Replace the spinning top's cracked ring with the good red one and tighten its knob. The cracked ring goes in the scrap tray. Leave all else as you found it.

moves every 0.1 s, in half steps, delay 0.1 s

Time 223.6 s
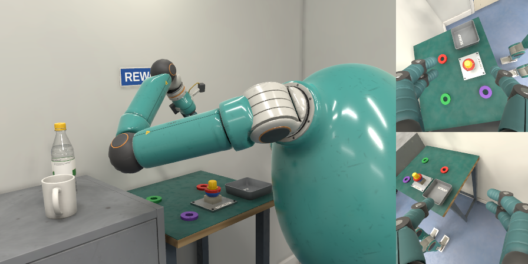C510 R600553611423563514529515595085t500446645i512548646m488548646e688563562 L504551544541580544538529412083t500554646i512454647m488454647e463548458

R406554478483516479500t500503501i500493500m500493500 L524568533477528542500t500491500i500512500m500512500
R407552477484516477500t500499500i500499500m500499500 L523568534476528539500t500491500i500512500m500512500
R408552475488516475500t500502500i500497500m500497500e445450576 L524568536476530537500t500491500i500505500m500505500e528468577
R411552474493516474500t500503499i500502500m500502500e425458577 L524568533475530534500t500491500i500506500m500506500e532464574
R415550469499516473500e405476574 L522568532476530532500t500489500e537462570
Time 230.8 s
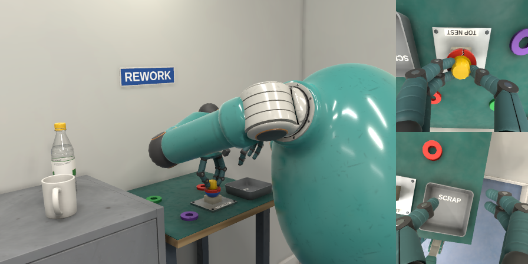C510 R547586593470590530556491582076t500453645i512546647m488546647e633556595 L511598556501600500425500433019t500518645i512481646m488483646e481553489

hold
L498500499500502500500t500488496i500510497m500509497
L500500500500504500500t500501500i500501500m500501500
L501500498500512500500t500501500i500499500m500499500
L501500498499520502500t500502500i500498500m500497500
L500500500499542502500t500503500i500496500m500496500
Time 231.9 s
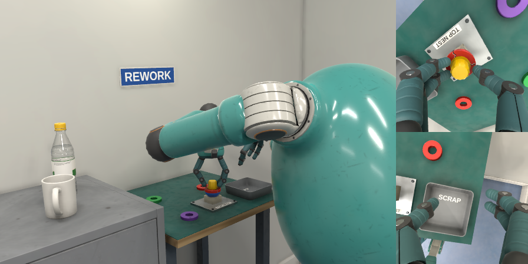C510 R547586593470590530556491582076t500453645i512546647m488546647e633556595 L511598556500600500400500501035t500526645i512474647m488475647e480549490

L500498500502606501500
L502500501502606501500
L502500501500606500500
L502500501500606500500
L500500500500604500500
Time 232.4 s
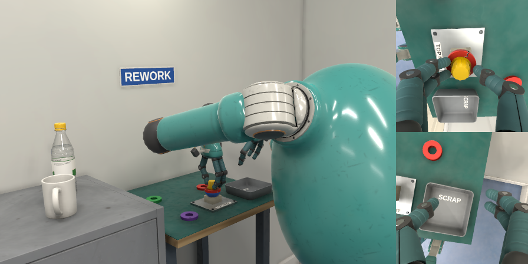C510 R547586593470590530556491582076t500453645i512546647m488546647e633556595 L511598556500600500445500584036t500527645i512474647m488474647e478544490

L502500501500604500500
L500500500502606501500
L501500498503606499500
L501500498500606500500
L500500500500606500500
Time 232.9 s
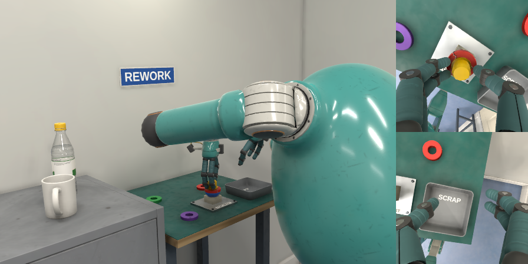C510 R547586593470590530556491582076t500453645i512546647m488546647e633556595 L511598557500600500539500592036t500527645i512474647m488474647e477540490

L502500501502604501500
L501500498502604501500
L501500498500604500500
L501500498500606500500
L500500500500606500500
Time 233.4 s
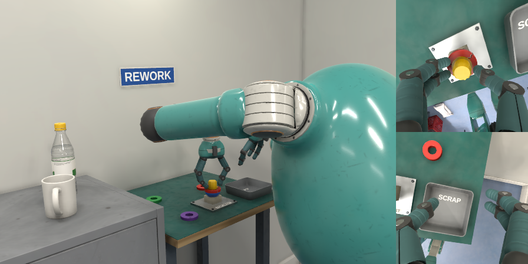C510 R547586593470590530556491582076t500453645i512546647m488546647e633556595 L511598556500600500598500519036t500527645i512474647m488474647e477536491

L499500497500606500500
L498500499500606500500
L498500499503604499500
L498500499503580499500
L498500499500540500500
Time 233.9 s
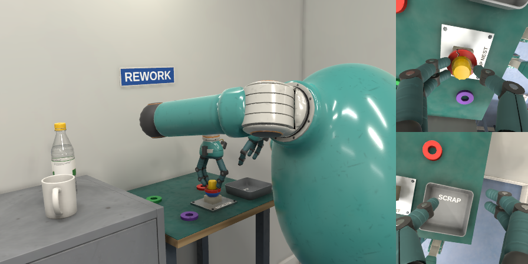C510 R547586593470590530556491582076t500453645i512546647m488546647e633556595 L511598556500600500570500429036t500527645i512474647m488474647e476534491

hold
L502500501
hold
L500500500500498500500t500495500i500506500m500505500
L500500500500496500500
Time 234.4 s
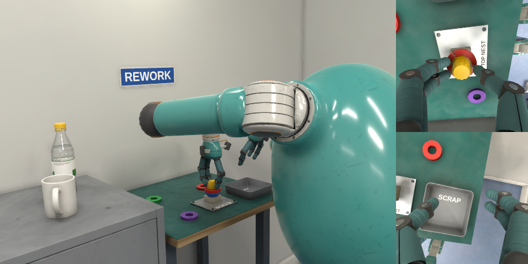C510 R547586593470590530556491582076t500453645i512546647m488546647e633556595 L511598556500600500556500417036t500527645i512474647m488474647e476533491

L500500500500490500500t500495500i500506500m500505500
L502500501500486500500t500495500i500506500m500505500
L502500501500476500500t500495500i500506500m500505500
L500500500500462500500t500499500i500506500m500505500
L500500500500438500500t500501500i500501499m500505500
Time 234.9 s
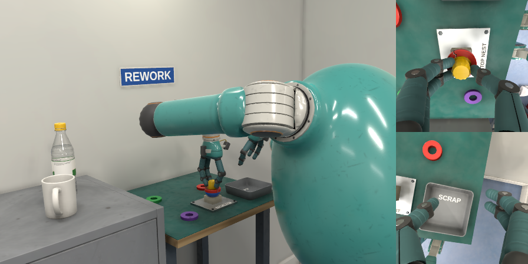C510 R547586593470590530556491582076t500453645i512546647m488546647e633556595 L511598556500600500566500425022t500520646i512481647m488481647e476534491

L500500500498410499500t500496498i500504498m500503499e503514499
L502500501498394499500t500488496i500508497m500506497
L502500501500388500500t500482493i500513495m500511495
L502500501500388500500t500481493i500515495m500514495
L502500501498390499500
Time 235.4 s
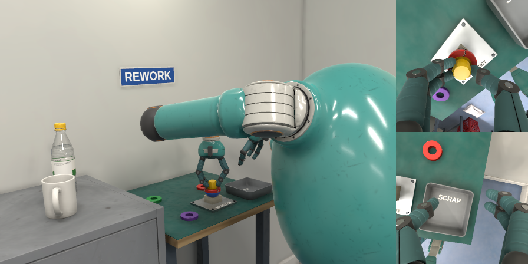C510 R547586593470590530556491582076t500453645i512546647m488546647e633556595 L511598556500600500600500497020t500519645i512482647m488482647e477536491

L501500503498388499500m500515494
L501500503498388499500i500516494
L499500502501388498500t500484494
L499500502501388498500
L499500502501386498500
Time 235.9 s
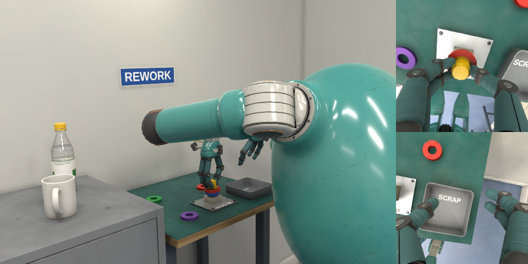C510 R547586593470590530556491582076t500453645i512546647m488546647e633556595 L511598556500600500553500585019t500518645i512482647m488481647e477539491

L499500502500386500500e503520499
L499500502500388500500
L498500503500388500500
L498500503500388500500
L496500502501388498500
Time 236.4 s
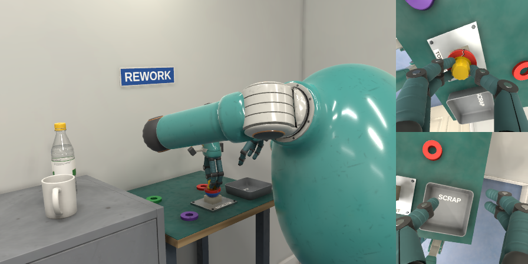C510 R547586593470590530556491582076t500453645i512546647m488546647e633556596 L511598556500600499454501589020t500518645i512482647m488481647e478543490

L497500501500388500500
L497500501500388500500
L496498499500386500500
L496498499500386500500
L497500501499388502500e511526498
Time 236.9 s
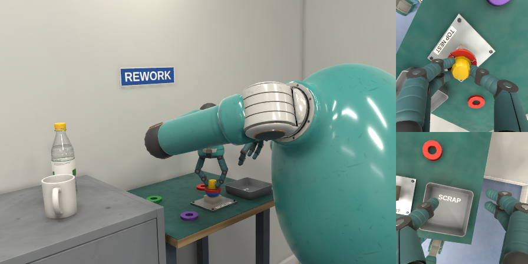C510 R547586593470590530556491582076t500453645i512546647m488546647e633556596 L511598556501600500400501504020t500518645i512482647m488481647e479548490

L498500499499388502500
L498500499499412502500
L498500499500456500500
hold
hold
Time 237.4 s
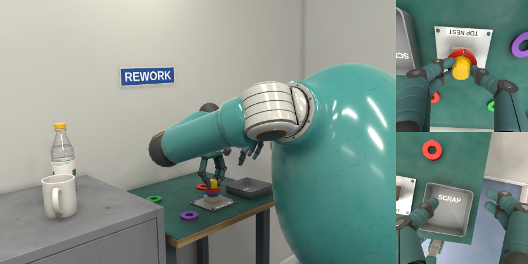C510 R547586593470590530556491582076t500453645i512546647m488546647e633556596 L511598556501600500429501430019t500518645i512482647m488481647e481553489

hold
L500500500499504502500t500492497i500509497m500508497
L502500501499508502500t500499500i500501500m500500501
L502500501499514502500t500502500i500498500m500498500
L500500500500528500500t500503500i500497500m500497500
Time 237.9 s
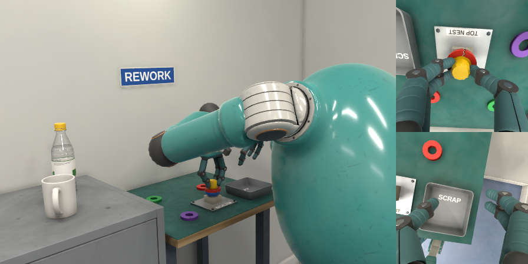C510 R547586593470590530556491582076t500453645i512546647m488546647e633556595 L511598556500600500427500432021t500519646i512481648m488481648e481553490

L500500500500560500500t500504500i500496500m500496500
L500500500502590501500t500507500i500493500m500493500
L502498501502602501500i500495499m500495499
L499500502500606500500t500503500
L499500502500608500500t500501500
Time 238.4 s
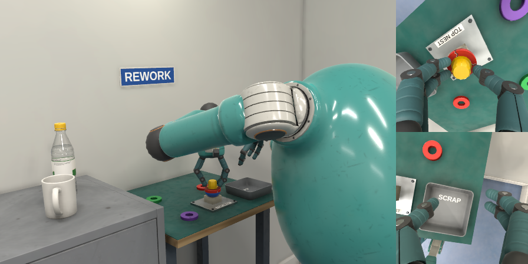C510 R547586593470590530556491582076t500453645i512546647m488546647e633556595 L511598556500600500400500496035t500527646i512474647m488474647e480549490

L502500501502606501500
L502500501502606501500
L500500500500606500500
L500500500500606500500
L500500500502606501500
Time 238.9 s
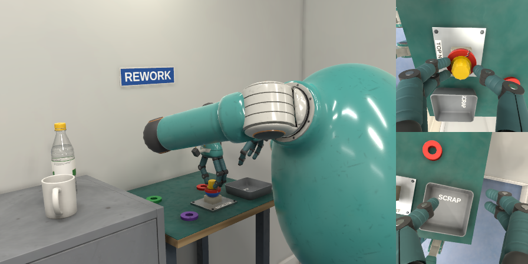C510 R547586593470590530556491582076t500453645i512546647m488546647e633556595 L511598557500600500442500581036t500527646i512474647m488474647e478544490

L502500501502606501500
L503500499500608500500
L502498501500608500500
L500500500500606500500
L498502499502606501500
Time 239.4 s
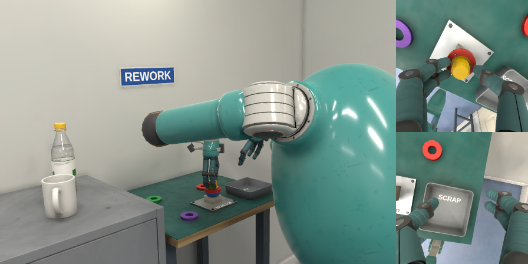C510 R547586593470590530556491582076t500453645i512546647m488546647e633556595 L512598557500600500537500593036t500527646i512474647m488474647e477540491

L501500498502606501500
L501498498500606500500
L501500498500606500500
L499502497500606500500
L501500498502608501500
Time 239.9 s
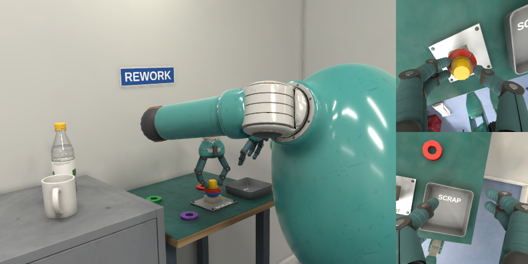C510 R547586593470590530556491582076t500453645i512546647m488546647e633556595 L511598556500600500598500520036t500527646i512474647m488474647e477536491

L500498500503608499500
L498500499500606500500
L498500499500606500500
L498500499500600500500
L498500499500562500500
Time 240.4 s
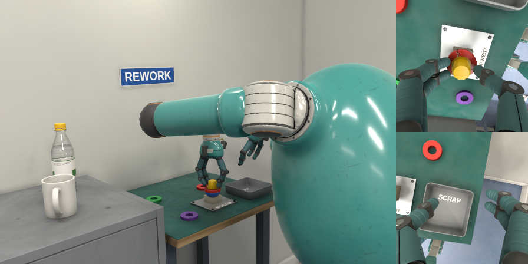C510 R547586593470590530556491582076t500453645i512546647m488546647e633556595 L511598556500600500570500429036t500527646i512474647m488474647e476534491

L500500500500524500500
hold
hold
L500500500500496500500t500496500i500504500m500504500
L498500499500492500500t500495500i500505500m500505500
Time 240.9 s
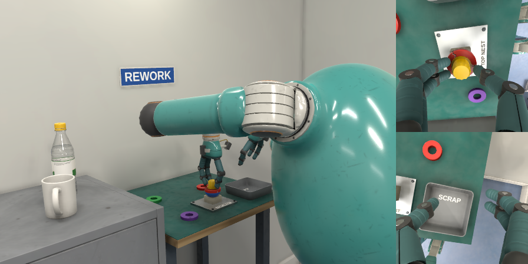C510 R547586593470590530556491582076t500453645i512546647m488546647e633556595 L511598556500600500556500417036t500527646i512474647m488474647e476533491

L498502499500488500500t500495500i500505500m500505500
L500502500500482500500t500495500i500505500m500505500
L502500501500468500500t500495500i500505500m500505500
L502498501500450500500t500498500i500505500m500505500
L500500500500424500500t500501500i500500499m500505500e501514498
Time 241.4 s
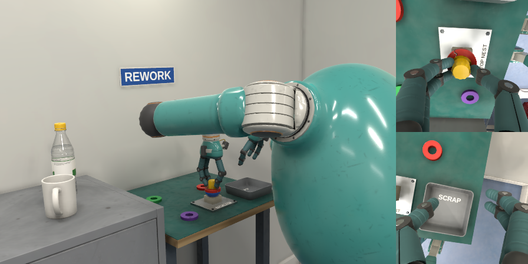C510 R547586593470590530556491582076t500453645i512546647m488546647e633556595 L511598556500600500572500430023t500520646i512480647m488481647e476534491

L500500500500402500500t500498499i500502499m500501500
L502500501498392499500t500490497i500506498m500504498
L501500503498388499500t500483494i500511497m500508497
L501500503500386500500t500486495i500510497
L501500503500388500500i500511497m500510496
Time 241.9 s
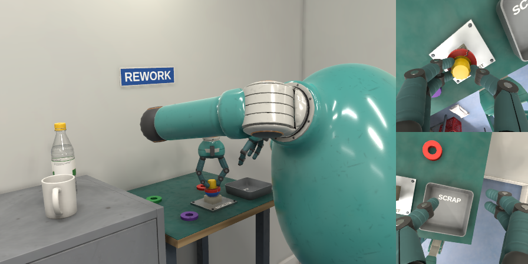C510 R547586593470590530556491582076t500453645i512546647m488546647e633556595 L511598556500600500599500517020t500518645i512480647m488482647e477537491

L499500502498388499500m500511496
L499500502498388499500t500489496m500510496
L499500502500388500500t500487495i500512496m500511496
L499500502500388500500t500489496i500511497
L499500502500388500500t500487495i500512496
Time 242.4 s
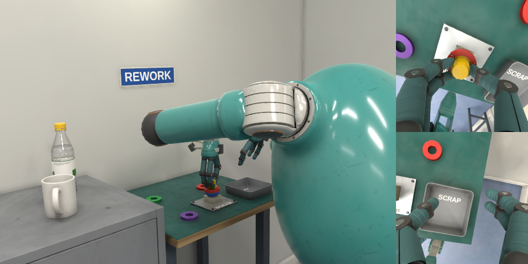C510 R547586593470590530556491582076t500453645i512546647m488546647e633556595 L511598557500600500535500594020t500518645i512480647m488482647e477539491

L499500502500388500500t500485494i500513495m500513495
L499500502500388500500t500484493i500515495m500514494
L497500501500388500500e503522495
L497500501500388500500
L497500501500386500500
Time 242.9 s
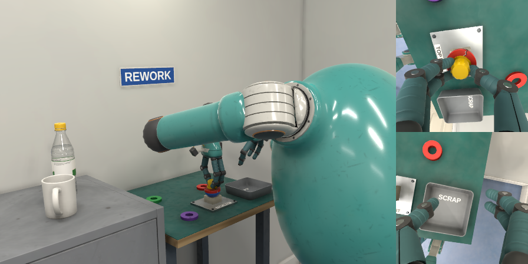C510 R547586593470590530556491582076t500453645i512546647m488546647e633556596 L511598556500600499436501577020t500518645i512480647m488482647e478543490

L497500501500386500500
L497500501502388501500
L497498501502388501500
L497498501500388500500
L497500501498388499500
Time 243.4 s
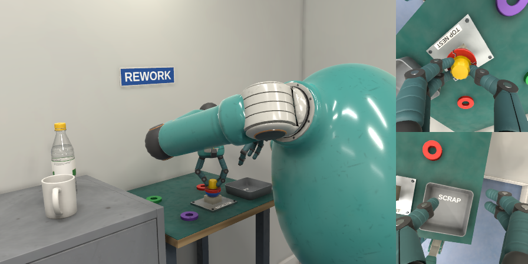C510 R547586593470590530556491582076t500453645i512546647m488546647e633556596 L511598556501600500401501483019t500518645i512480647m488482647e479548490

L498500499499396502500
L497500498499432502500
hold
hold
L498500499
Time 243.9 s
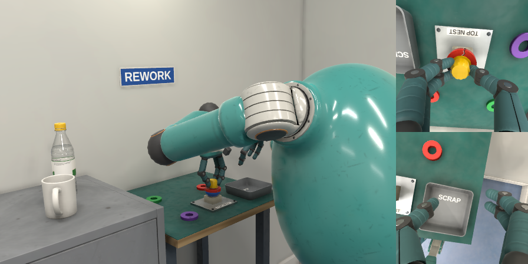C510 R547586593470590530556491582076t500453645i512546647m488546647e633556596 L511598556501600500429501430019t500518645i512480647m488482647e481552489

Lt500489496i500512496m500511496
Lt500496499i500504499m500504499
L500500500499506502500t500501500i500499500m500499500
L502500501499516502500t500502500i500498500m500498500
L502500501500530500500t500503500i500497500m500496500
L502498501502560501500t500504500i500496500m500495500
L500498500502590501500t500506500i500496500m500494500
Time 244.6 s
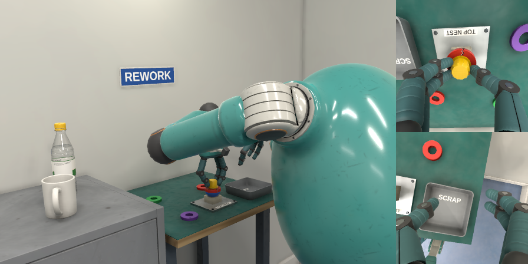C510 R547586593470590530556491582076t500453645i512546647m488546647e633556595 L511598556500600500418500443026t500521645i512477647m488479647e481551490

L500500500500606500500t500505500m500496500
L499502502500608500500
L499500502502608501500
L500500500502608501500t500501500
L502500501500608500500
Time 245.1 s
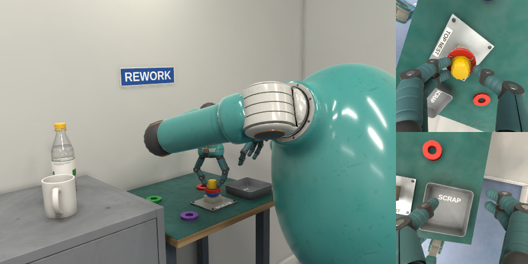C510 R547586593470590530556491582076t500453645i512546647m488546647e633556595 L511598557500600500407500536035t500527645i512474647m488474647e479546490

L502500501500608500500
L500500500502608501500
L502500501502608501500
L503500499502606501500e499494502
L500500500500608500500
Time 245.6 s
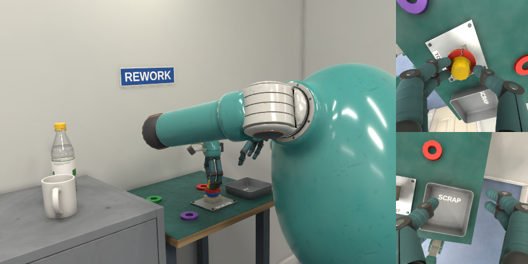C510 R547586593470590530556491582076t500453645i512546647m488546647e633556595 L511598557500600500481500598036t500527645i512474647m488474647e478541491

L500500500500608500500
L500498500502608501500
L501500498502608501500
L501500498500606500500
L501500498500608500500
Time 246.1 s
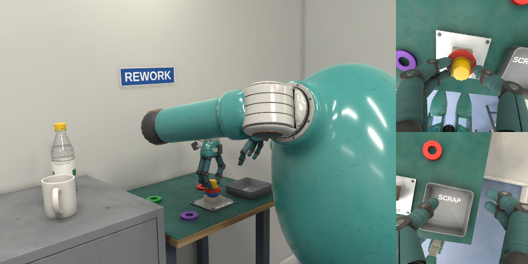C510 R547586593470590530556491582076t500453645i512546647m488546647e633556596 L511597557500600500573500569036t500527645i512474647m488474647e477538491

L501500498502608501500
L501500498502608501500
L501500498500608500500
L498500499500608500500
L498500499500608500500
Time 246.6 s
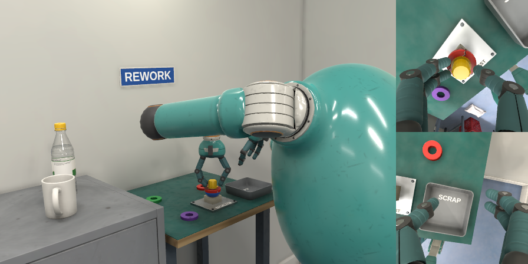C510 R547586593470590530556491582076t500453645i512546647m488546647e633556596 L512597556500600500597500475036t500527645i512474647m488474647e477535491

L498500499500608500500
L498500499502608501500
L498500499502606501500
L498500499500600500500
L500500500500564500500
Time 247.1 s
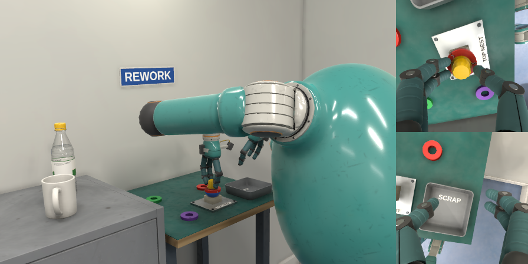C510 R547586593470590530556491582076t500453645i512546647m488546647e633556596 L511597556500600500531500405036t500527645i512474647m488474647e476533491

L500500500
hold
hold
L500500500498496499500t500496500i500505500m500505500
L500502500498492499500t500495500i500506500m500506500
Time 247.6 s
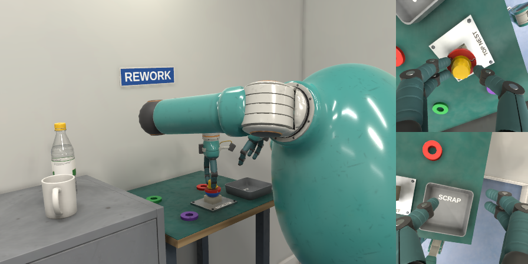C510 R547586593470590530556491582076t500453645i512546647m488546647e633556596 L511597556500600500513500401036t500527645i512474647m488474647e476532491

L500502500500490500500t500495500i500506500m500506500
L500500500500484500500t500495500i500506500m500506500
L500498500500468500500t500495500i500506500m500506500
L500500500500450500500t500499500i500501500m500506500
L502500501500426500500t500496499i500504499m500503499
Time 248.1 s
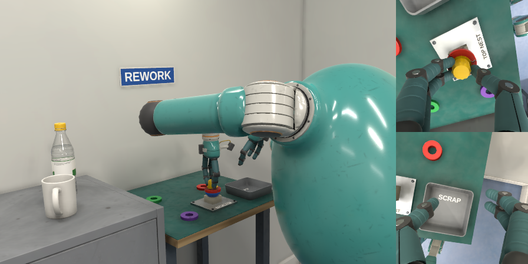C510 R547586593470590530556491582076t500453645i512546647m488546647e633556596 L511597556500600500533500406022t500521646i512481648m488482647e476533491

L502500501500402500500t500490496i500509497m500507497
L502500501500392500500t500483493i500513495m500511495
L502500501498390499500t500482492i500514494m500513494
L502500501498390499500t500482493i500515494m500514494
L502498501500390500500t500483494i500516494e503516499
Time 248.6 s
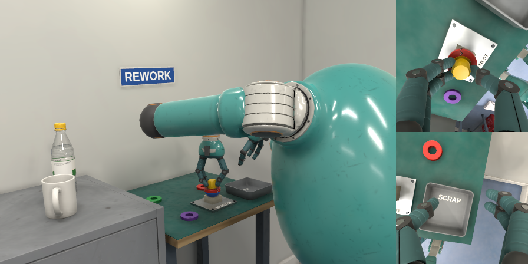C510 R547586593470590530556491582076t500453645i512546647m488546647e633556596 L511598556500600500595500470020t500519645i512481647m488482647e476534491

L502498501500390500500
L502500501498390499500t500484494
L499500502499390497500
L499500502501390498500
L499500502500390500500
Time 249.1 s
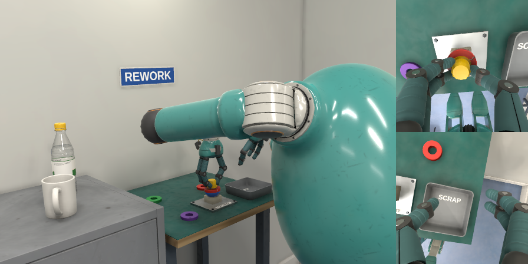C510 R547586593470590530556491582076t500453645i512546647m488546647e633556596 L511597557500600500575500566020t500519645i512481647m488482647e477538491

L501500503498390499500
L499500502500390500500
L499500502500390500500
L499500502500390500500
L497498501500390500500
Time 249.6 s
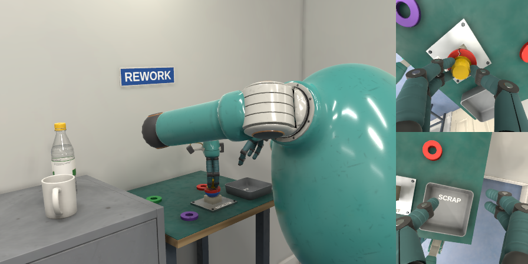C510 R547586593470590530556491582076t500453645i512546647m488546647e633556596 L511598557500600499483501598020t500519645i512481647m488482647e477541491

L496498502500390500500
L497500501500390500500
L497498501500390500500e505522496
L497498501500390500500
L497498501500388500500
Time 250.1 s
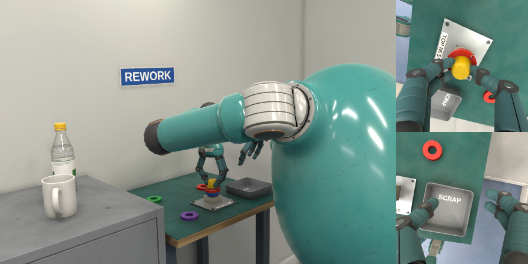C510 R547586593470590530556491582076t500453645i512546647m488546647e633556596 L511597556501600499407501537020t500519645i512481647m488482647e478545490

L498496499500390500500
L501496498500390500500
L501496498500398500500
L500498500500436500500
hold
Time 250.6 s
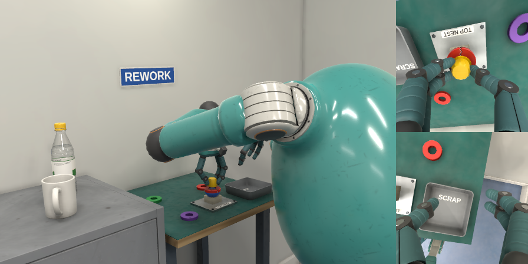C510 R547586593470590530556491582076t500453645i512546647m488546647e633556596 L511596556500600500417500444019t500519645i512481647m488483646e480550490

L500500500498496499500
hold
hold
L500486500
R497500498 L498470496502502501500
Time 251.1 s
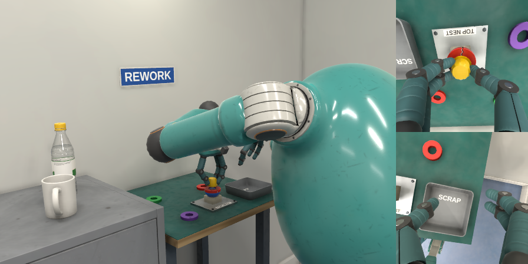C510 R547586593470590530556491582076t500453645i512546647m488546647e633556595 L511596556501600500420500441019t500519645i512481647m488483646e480550490

R484500484500494500500 L484456484507504504500
R469502467498488499500 L465452469513508509500
R449500447498482499500 L446470452522514514500
R436502433498478499500 L430494439528518519500
R431502430500478500500 L425504433530520520500
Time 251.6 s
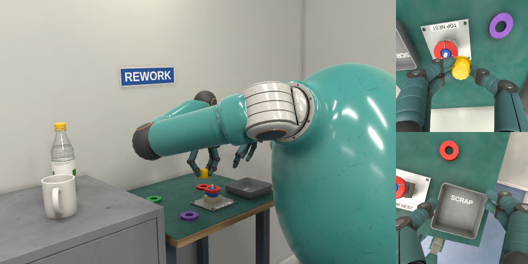C510 R539586585467591526547492588076t500453645i512546647m488546647e626557595 L502587549492599513415500447019t500519645i512481647m488483646e472546481

R431500430500478500500 L428504435529518522500i500517493m500513496
R431502427500476500500e421512478 L441504448522514517500
R432504428500476500500e423512475 L457504464516510513500
R431508430501476503500e428508474 L477502480507506507500
R437514436501478503500e440506474
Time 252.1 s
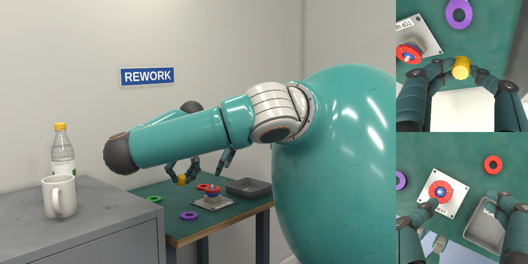C510 R519587565463591518527492596076t500453645i512546647m488546647e604559590 L486588535481592535409496459019t500519645i512481647m488484647e462547452

R460526459499486502500e468512479
R485536483499494502500 L502500501500500500500
R498528496
R500510500
hold
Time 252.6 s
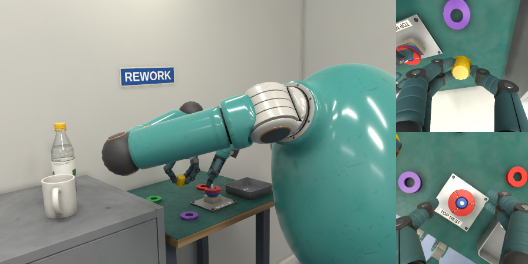C510 R512594557460591515518492598076t500453645i512546647m488546647e596562586 L486587535480591535408496460019t500519645i512481647m488484647e462547450

hold
R502520501t500505500i500495500m500495500
R504536501503500499500
R503536499t500505500i500495500m500495500
R500522500500500500500t500505500i500495500m500495500
R500512500t500505500i500495500m500495500
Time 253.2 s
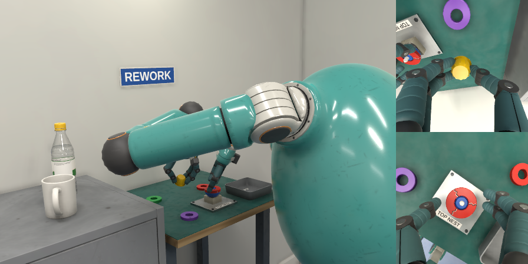C510 R512599557460590516518491598067t500457645i512541647m488541647e598565585 L486587535480592535409496460019t500519645i512481647m488484647e462547450

Rt500505500i500495500m500495500
Rt500505500i500495500m500495500
Rt500505500i500495500m500495500
Rt500505500i500495500m500495500
Rt500501500i500495500m500499500
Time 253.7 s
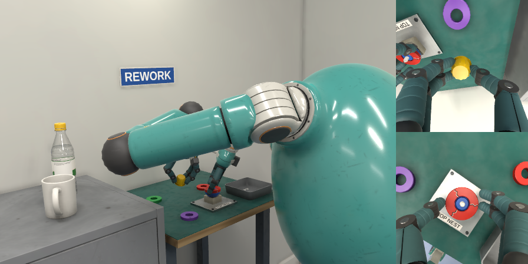C510 R512601557460591515518491598053t500465645i512534647m488535647e598565585 L486587535480591535409496460019t500519645i512481647m488484647e462547450

Rt500499500i500495500
Ri500495500
Ri500495500
Ri500495500
Ri500495500
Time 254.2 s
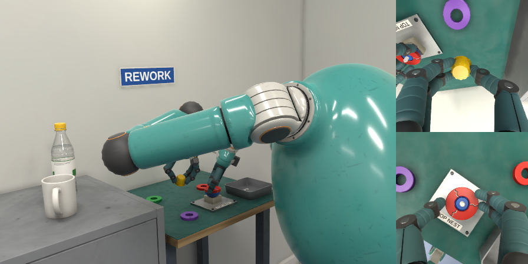C510 R512601557460591515518491598050t500464645i512527647m488534647e598565585 L486587535480592535409496460019t500519645i512481647m488484647e462547450

Ri500495500
Ri500495500
Rt500502500i500499500m500498500
Rt500506499i500496498m500496499
Rt500507499m500495499
